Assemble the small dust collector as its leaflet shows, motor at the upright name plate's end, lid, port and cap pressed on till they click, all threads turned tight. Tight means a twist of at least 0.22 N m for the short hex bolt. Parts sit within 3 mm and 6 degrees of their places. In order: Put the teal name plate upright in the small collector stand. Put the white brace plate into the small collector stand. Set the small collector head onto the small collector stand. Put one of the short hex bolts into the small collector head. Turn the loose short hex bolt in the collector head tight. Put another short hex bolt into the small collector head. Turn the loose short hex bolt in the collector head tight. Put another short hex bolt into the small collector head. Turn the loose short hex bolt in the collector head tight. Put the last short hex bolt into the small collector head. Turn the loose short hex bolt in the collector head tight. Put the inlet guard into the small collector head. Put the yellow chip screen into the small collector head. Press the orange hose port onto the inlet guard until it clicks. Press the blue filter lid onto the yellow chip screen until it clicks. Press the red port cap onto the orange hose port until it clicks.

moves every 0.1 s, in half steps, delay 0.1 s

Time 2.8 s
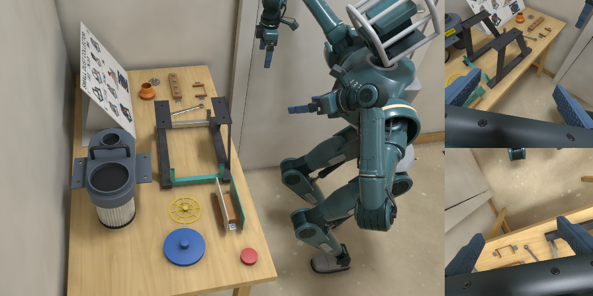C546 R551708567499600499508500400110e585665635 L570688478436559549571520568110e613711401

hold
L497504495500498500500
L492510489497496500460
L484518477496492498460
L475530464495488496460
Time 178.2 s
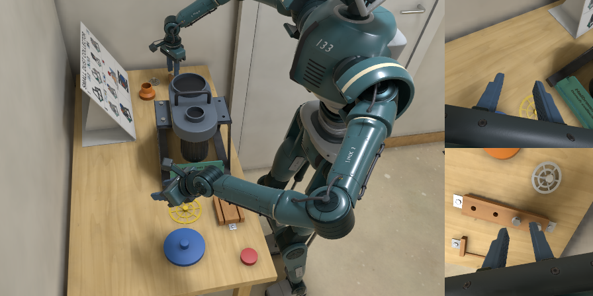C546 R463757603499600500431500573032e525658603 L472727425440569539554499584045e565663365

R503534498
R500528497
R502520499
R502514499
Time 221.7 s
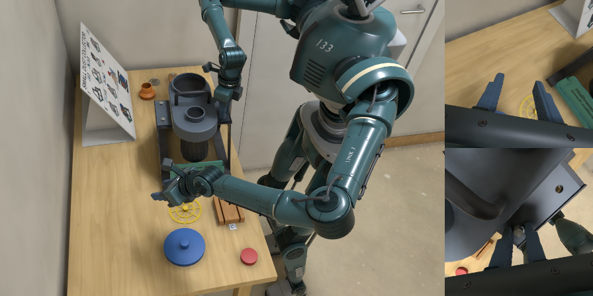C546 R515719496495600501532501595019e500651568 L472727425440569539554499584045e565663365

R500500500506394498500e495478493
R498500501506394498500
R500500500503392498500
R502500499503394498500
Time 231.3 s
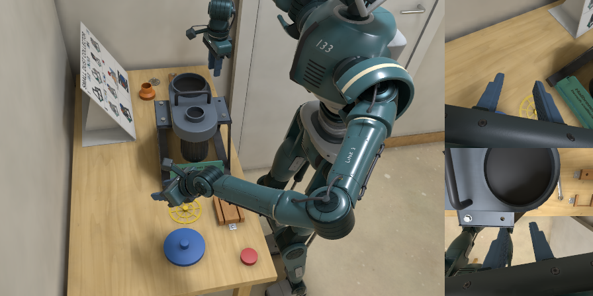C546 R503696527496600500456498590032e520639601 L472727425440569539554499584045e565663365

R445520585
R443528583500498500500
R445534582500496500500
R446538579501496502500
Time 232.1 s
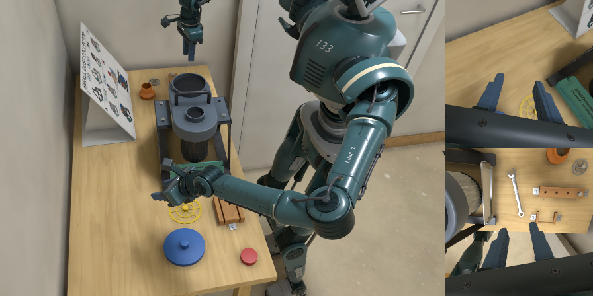C546 R480709563497600501451498587032e537645613 L472727425440569539554499584045e565663365

R458560573500490500500
R461562573500490500500e491504497
R465562573500490500500e485502493
R465564573500490500500e479510488
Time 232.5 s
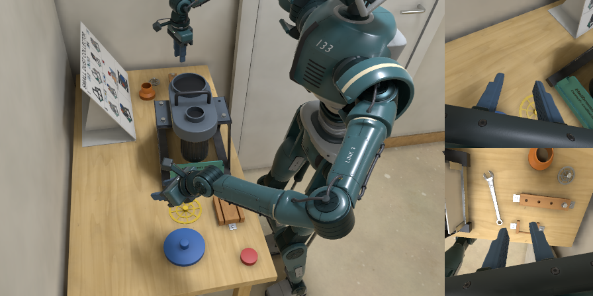C546 R471723580498600500445499583032e537647613 L472727425440569539554499584045e565663365

R470566572500490500500
R473568570500488500500
R477570572500488500500
R480570570500490500500
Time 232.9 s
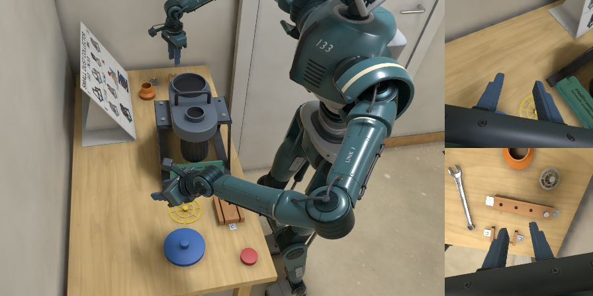C546 R464737596499600500438499579032e532650610 L472727425440569539554499584045e565663365

R484564565500492500500
R486552554500492500500
R490538538501494502500
R496524522501496502500
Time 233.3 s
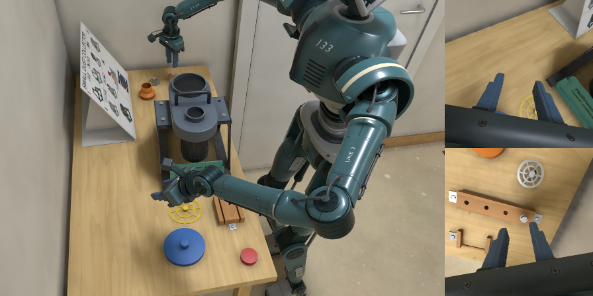C546 R461751610500600500433500574032e526657604 L472727425440569539554499584045e565663365

R499512513
hold
hold
hold
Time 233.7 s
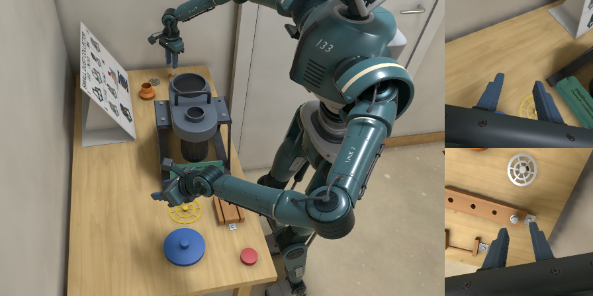C546 R460754613499600500431499573032e524660602 L472727425440569539554499584045e565663365

hold
R500506497
R502512496
R502520496
R504526495
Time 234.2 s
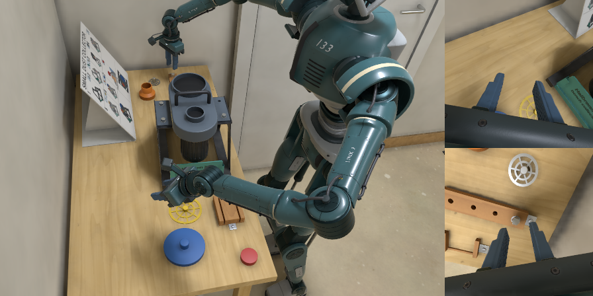C546 R460756613499600500431499573032e524660602 L472727425440569539554499584045e565663365

R505532494
R502532496
R502528499
R502520499
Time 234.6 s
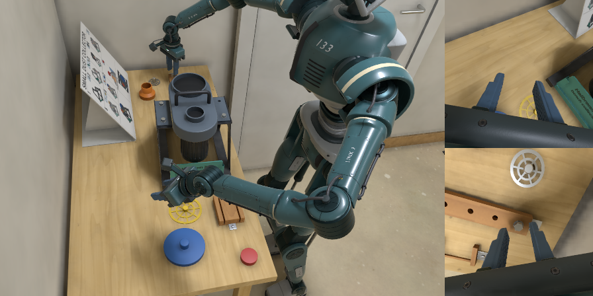C546 R461762612499600500432499573032e523664600 L472727425440569539554499584045e565663365

R502514499502500499500
R500508500
hold
hold
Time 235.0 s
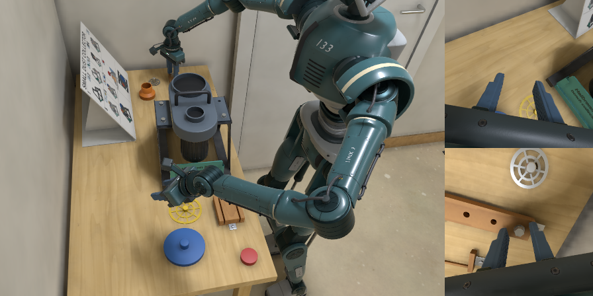C546 R461766612500600501432499573032e522667598 L472727425440569539554499584045e565663365

R500500500500500500468
hold
hold
hold
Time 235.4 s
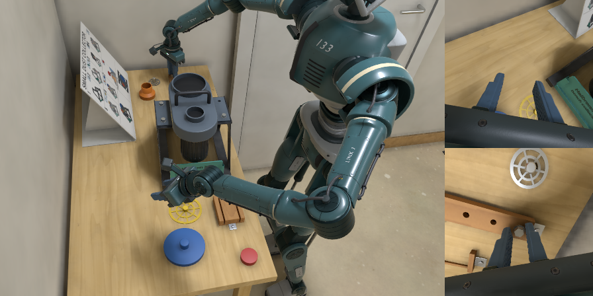C546 R461766612500600501432499573017e522667598 L472727425440569539554499584045e565663365

hold
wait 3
R500494500
R500488500
R502478496
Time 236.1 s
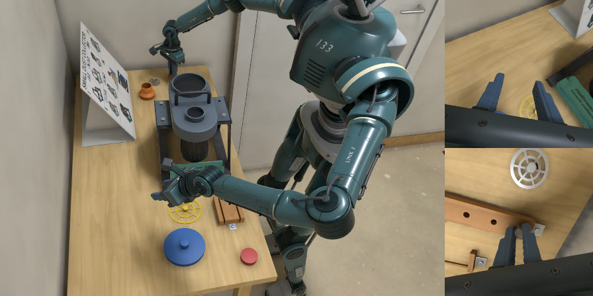C546 R461765612500600501432499573012e522667598 L472727425440569539554499584045e565663365

R505472489
R512466472
R524462457
R534460437
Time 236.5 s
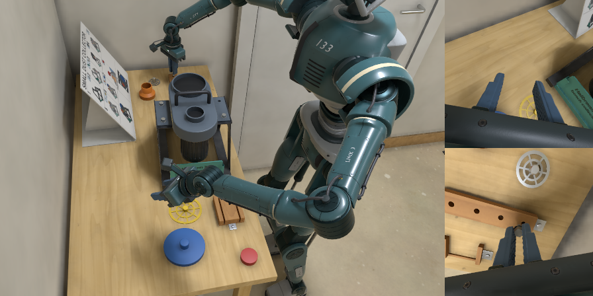C546 R463759609499600501432499573012e524661602 L472727425440569539554499584045e565663365

R541460425
R546456419
R549452417
R550450418
